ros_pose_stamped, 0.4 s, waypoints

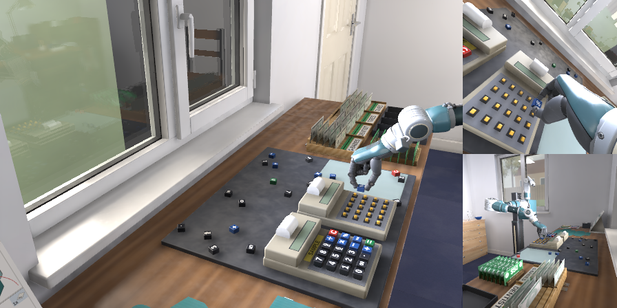R 392 -387 843, 0 1 -100, 100 6 1, 5, tips 15 34 124, 15 63 125, 7 45 62, -10 42 56, -22 42 51. Base. Camera 224 684 1413, 43 -80 -42, -88 -47 -1
pose: {position: {x: 0.3917, y: -0.3872, z: 0.8432}, orientation: {x: -0.687, y: -0.727, z: -0.007, w: 0.003}}
gripper: {position: 0.0055}
thumb: {thumb_x: 0.0150, thumb_y: 0.0336, thumb_z: 0.1241}
index: {index_x: 0.0154, index_y: 0.0633, index_z: 0.1248}
middle: {middle_x: 0.0066, middle_y: 0.0448, middle_z: 0.0625}
ring: {ring_x: -0.0099, ring_y: 0.0425, ring_z: 0.0560}
little: {little_x: -0.0219, little_y: 0.0421, little_z: 0.0512}
base: {forward: 0.0000, left: 0.0000, turn_left: 0.000}

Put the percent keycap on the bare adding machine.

pose: {position: {x: 0.3821, y: -0.4003, z: 0.8314}, orientation: {x: -0.708, y: -0.706, z: -0.004, w: 0.001}}
gripper: {position: 0.0000}
thumb: {thumb_x: 0.0161, thumb_y: 0.0468, thumb_z: 0.1199}
index: {index_x: 0.0173, index_y: 0.0508, index_z: 0.1206}
middle: {middle_x: 0.0066, middle_y: 0.0443, middle_z: 0.0627}
ring: {ring_x: -0.0100, ring_y: 0.0427, ring_z: 0.0558}
little: {little_x: -0.0215, little_y: 0.0422, little_z: 0.0513}
base: {forward: 0.0001, left: 0.0000, turn_left: 0.000}
